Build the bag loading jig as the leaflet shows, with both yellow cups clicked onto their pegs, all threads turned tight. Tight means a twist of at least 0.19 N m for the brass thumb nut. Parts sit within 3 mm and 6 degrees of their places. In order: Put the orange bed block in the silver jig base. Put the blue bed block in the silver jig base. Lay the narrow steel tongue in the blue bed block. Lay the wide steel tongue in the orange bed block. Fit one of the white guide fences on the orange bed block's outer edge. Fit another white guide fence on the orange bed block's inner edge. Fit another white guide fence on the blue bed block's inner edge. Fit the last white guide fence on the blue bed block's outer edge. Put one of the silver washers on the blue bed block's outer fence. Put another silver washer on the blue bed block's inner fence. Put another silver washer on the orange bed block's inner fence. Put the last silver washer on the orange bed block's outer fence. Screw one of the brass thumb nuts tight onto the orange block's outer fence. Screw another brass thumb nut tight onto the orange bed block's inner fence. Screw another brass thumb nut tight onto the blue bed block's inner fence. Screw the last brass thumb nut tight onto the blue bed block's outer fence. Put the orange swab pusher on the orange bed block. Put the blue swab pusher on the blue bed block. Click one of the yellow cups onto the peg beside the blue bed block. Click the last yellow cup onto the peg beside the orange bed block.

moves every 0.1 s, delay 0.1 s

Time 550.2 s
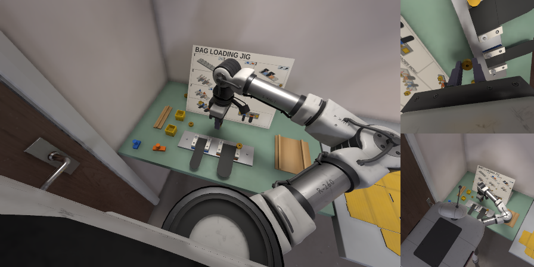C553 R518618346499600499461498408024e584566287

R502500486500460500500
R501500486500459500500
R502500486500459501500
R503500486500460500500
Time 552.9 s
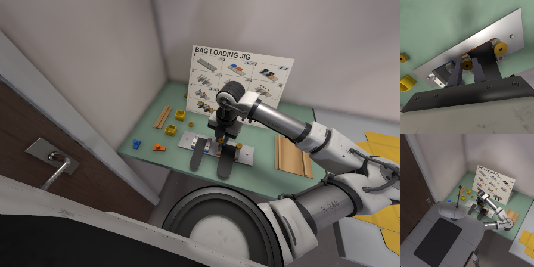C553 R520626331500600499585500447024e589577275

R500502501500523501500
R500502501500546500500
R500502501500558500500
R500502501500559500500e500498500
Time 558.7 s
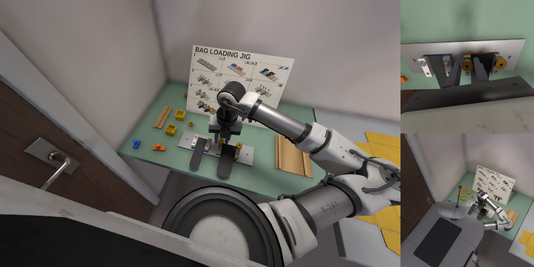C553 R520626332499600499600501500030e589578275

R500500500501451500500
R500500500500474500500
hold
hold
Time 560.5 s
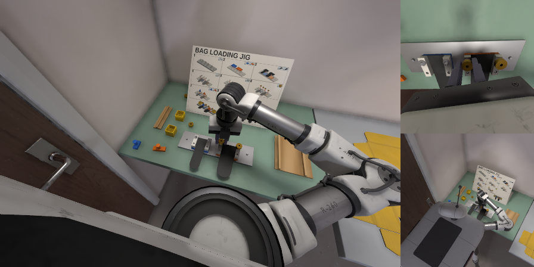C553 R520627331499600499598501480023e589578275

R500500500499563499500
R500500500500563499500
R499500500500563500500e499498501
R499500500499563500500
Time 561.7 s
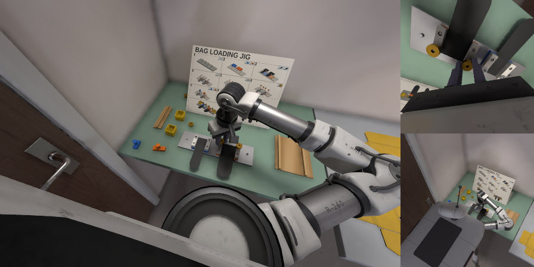C553 R520627331499600499404499472023e590573274

R500500501499563500500
R500500502499563499500
R500500502500563499500
R500500501500563499500e499493501
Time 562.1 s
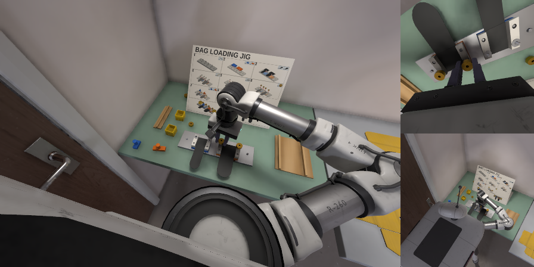C553 R520627331499600499412499547023e590570274

R500500501500563499500
R500500501499563499500
R500500501499563499500e499493502
R500500501499550500500
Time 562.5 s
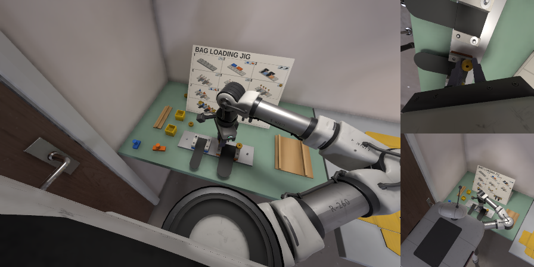C553 R520627331499600499491501600023e590567274

R500500501499527500500
hold
hold
hold
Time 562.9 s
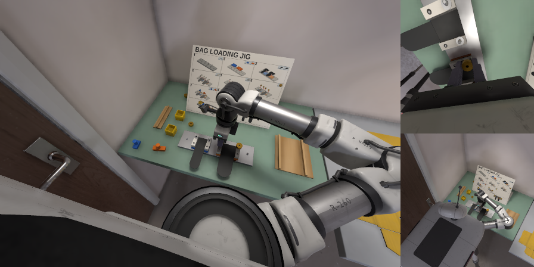C553 R520627331499600499536501593023e589566274

R500500500500500500510
R500500500500500500507
hold
hold
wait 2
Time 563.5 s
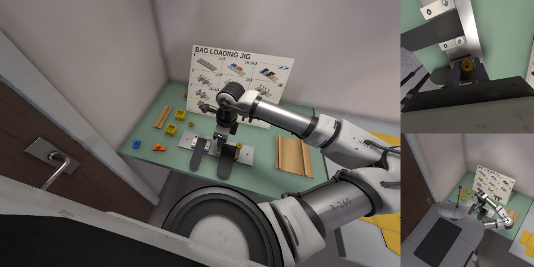C553 R520627331499600499537501593033e589566274

R500500500500486500500
R500500500500463500500
R500500500500445500500
R500500500500438500500e501510501
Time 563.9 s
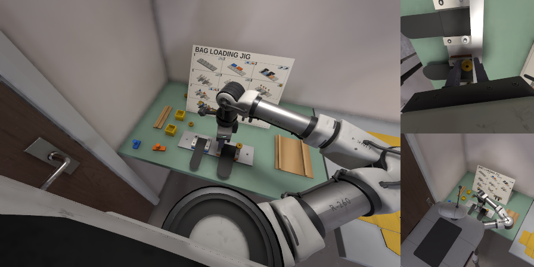C553 R520627331499600499515501599030e589566274

R501500500500437501500
R500500500500437501500
R500500500501437500500
R500500500501437500500
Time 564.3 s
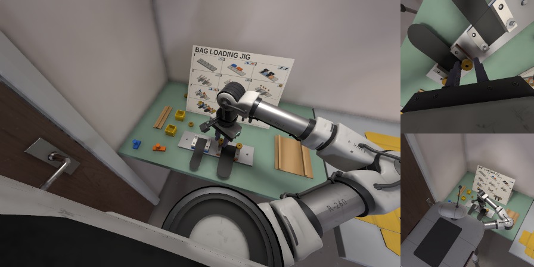C553 R520627331499600498426500567030e590570274

R500500500501437500500e501508499
R500500501500437500500
R500500500500437500500
R500500500500437501500
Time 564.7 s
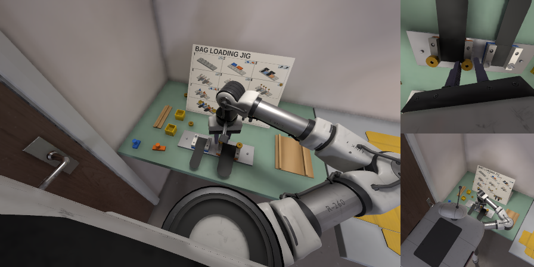C553 R520626332499600499401499485030e590571275

R500500500500437501500
R501500500500437500500
R500500500501437500500
R500500500501437501500e500510499
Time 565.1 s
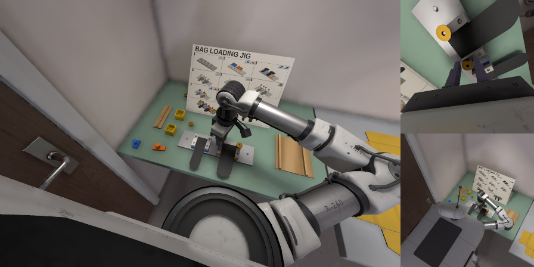C553 R520626331499600499449498414030e590573275

R500500500500437501500
R500500500500437500500
R500501500500437500500
R500500500500437500500
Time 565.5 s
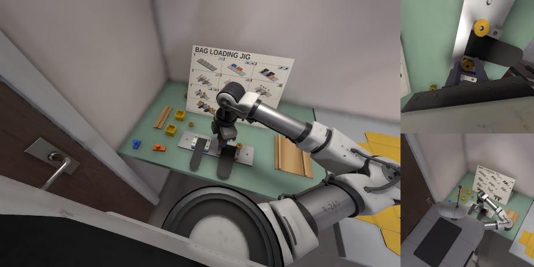C553 R520627331499600499535499406030e590576275

R500500500500437500500e500507501
R500500500501437501500
R500500500500437501500
R500500500500437500500
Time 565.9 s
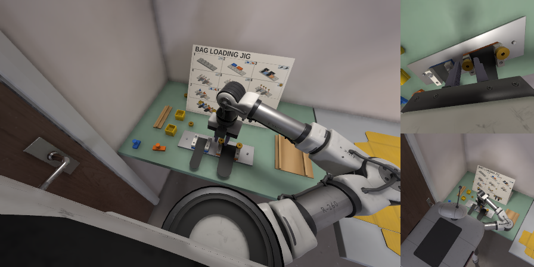C553 R520626331499600499595501468030e589578275

R500500500500437500500
R500500500501437500500
R500500500501450500500
R500500500500474500500
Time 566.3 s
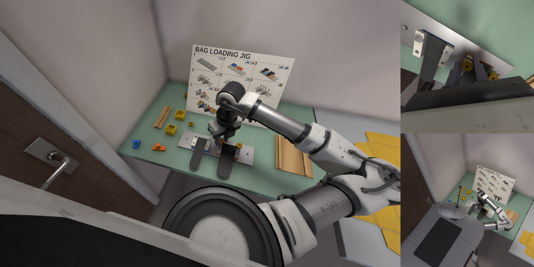C553 R520626331499600499585501552030e589579275

hold
hold
hold
R500500500500500500470
hold
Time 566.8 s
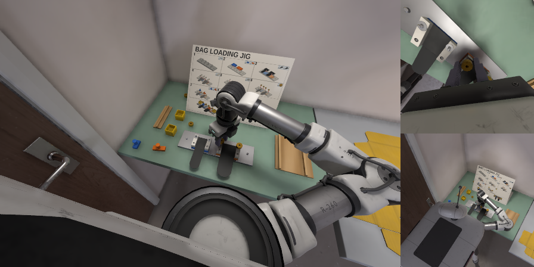C553 R520626331499600499578501563030e589579275

hold
hold
hold
hold
R500500500500513500500e499503501
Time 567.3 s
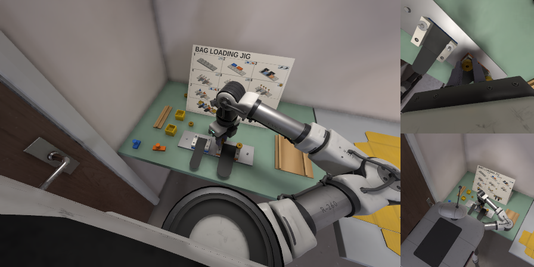C553 R520626331499600499578502563023e589579275

R500500500500537500500
R500500500500555500500
R500500500500562500500
R500500500499563499500e501498500
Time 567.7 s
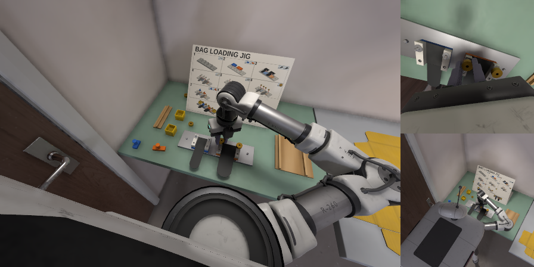C553 R520626331499600499599501514023e589579275

R500500500499563499500
R500500500499563499500
R500500500500563500500
R500500500500563499500
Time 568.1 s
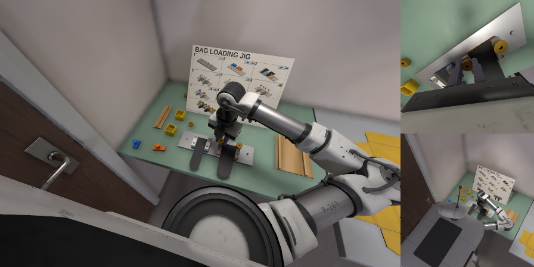C553 R520627331499600499573500432023e589578275

R500500500499563499500e501498500
R499500500499563500500
R499500501499563500500
R499500501499563500500
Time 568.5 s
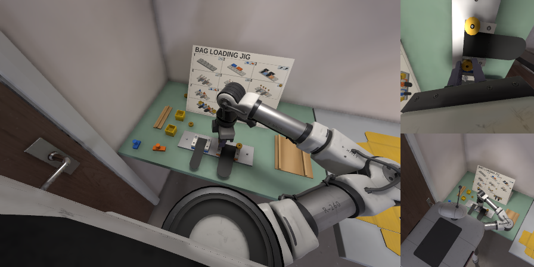C553 R520627331499600499493499400023e590576275

R499500501499563500500
R499500501499563500500e500497501
R499500501499563500500
R499500501500563500500
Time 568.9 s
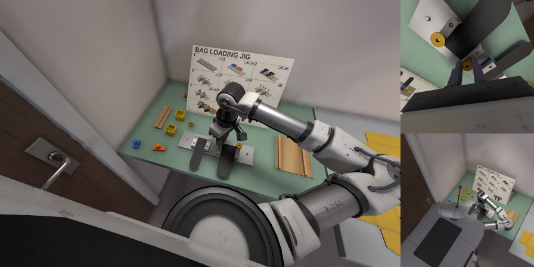C553 R520627331499600499419499442023e590574274

R499500501500563500500
R500500501500563500500e499496500
R500500501500563500500
R500500501499563499500
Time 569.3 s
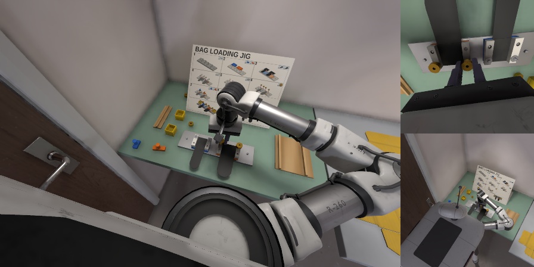C553 R520626331499600499403499526023e590570274

R500500501499563499500e499494503
R500500501499564499500
R500500501500564500500
R500500501499563499500
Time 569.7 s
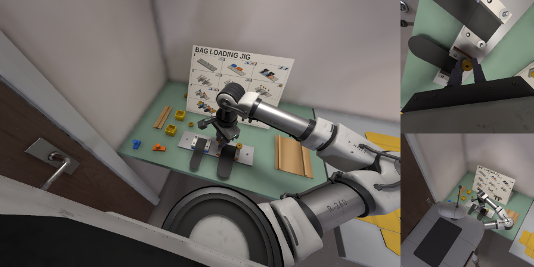C553 R520627331499600499460500592023e590570274

R500500501499563499500
R500500501499550500500
R500500501500526500500e500500500
hold
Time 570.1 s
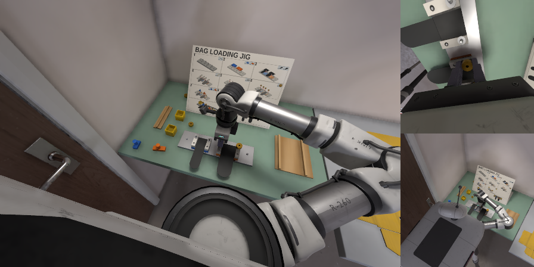C553 R520627331499600499534501594023e589566274

R500500500500501500500
hold
hold
R500500501500500500510
R500500501500500500507
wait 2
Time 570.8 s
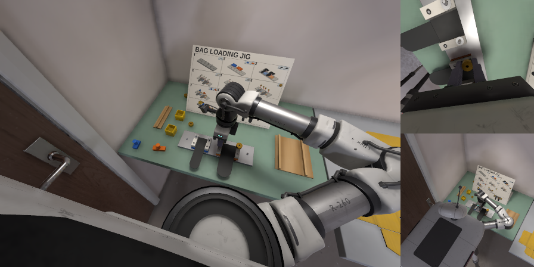C553 R520627331499600499537501593023e589567274

R500500500
hold
R500500499500486500500
R500500500500463500500
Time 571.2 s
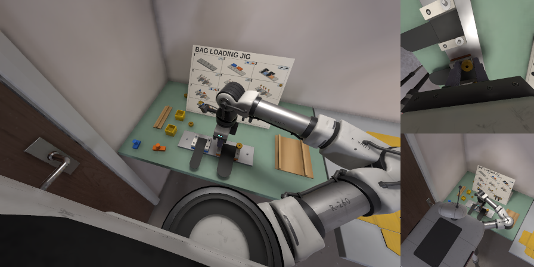C553 R520627331499600499537501593030e589566274

R500500500500445500500
R500500500500438500500
R500500500500437501500e500510501
R500500500500437501500
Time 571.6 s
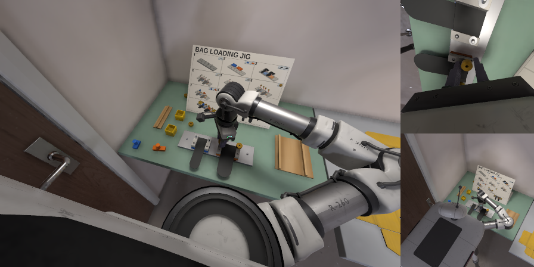C553 R520627331499600499472501596030e589568274

R500500500501437500500
R500500500501437500500
R500500500500437500500e501507500
R501500500500437500500
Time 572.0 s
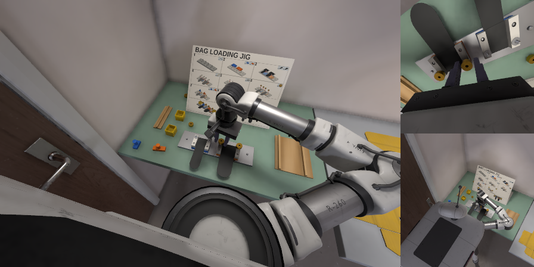C553 R520627331499600499408500539030e590571274

R500500500500437501500
R500500500500437501500
R500500500501437500500
R500500500501437500500
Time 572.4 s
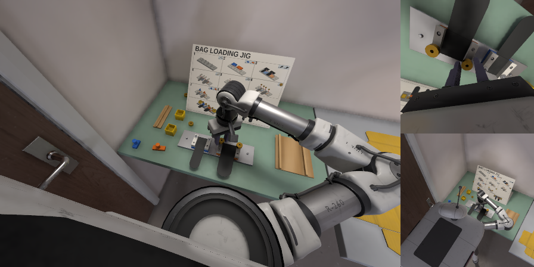C553 R520626331499600498412498453030e590573275

R500500500500437500500
R500500500500437501500e499509501
R500500500500437501500
R500500500500437501500
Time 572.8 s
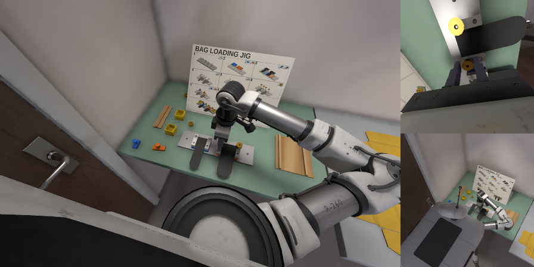C553 R520626331499600499480499402030e590575275

R500500500501437500500
R500500500501437500500
R500500500500437500500
R500500500500437500500e499507502
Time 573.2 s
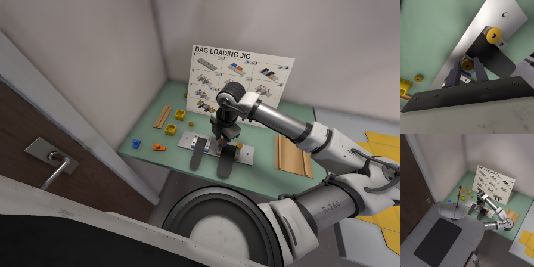C553 R520627331499600499564500423030e590577275

R500500500500437501500
R500500500500437501500
R501500500500437500500
R500500500501437500500
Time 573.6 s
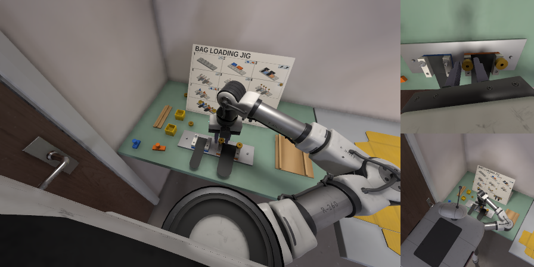C553 R520626331499600499600501500030e589578275

R500500500501450500500
R500500500500474500500
hold
hold
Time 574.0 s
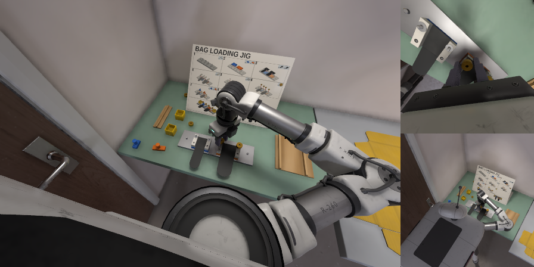C553 R520626331499600499578502562030e589579275

R500500500500500500470
hold
hold
hold
hold
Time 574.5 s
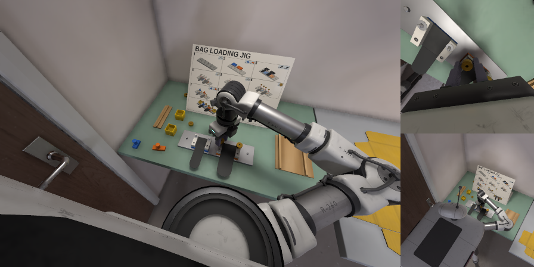C553 R520626331499600498578502563024e589579275

hold
R500500500500505500500
R500500500500525500500
R500500500500547500500e500499499
